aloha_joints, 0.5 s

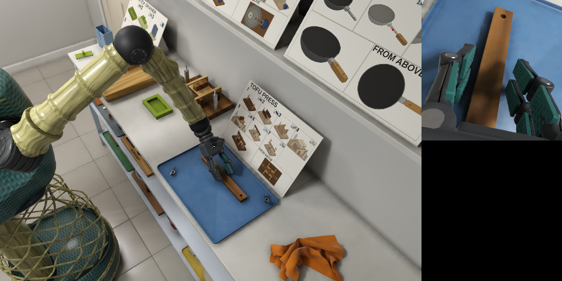R joints 129 15 -7 106 -83 -53 -28, 676 -564 38, -8 -76 -65, -100 9 1, 52. Torso joints 605. Base. Camera 69 -1203 1187, 44 52 -73, 76 -65 -1
[2.252, 0.257, -0.121, 1.850, -1.451, -0.923, -0.496, 0.46, 0.605, 0.000, 0.000, 0.000]

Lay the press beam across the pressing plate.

[2.252, 0.257, -0.119, 1.849, -1.449, -0.923, -0.497, 0.10, 0.605, 0.000, 0.000, 0.000]
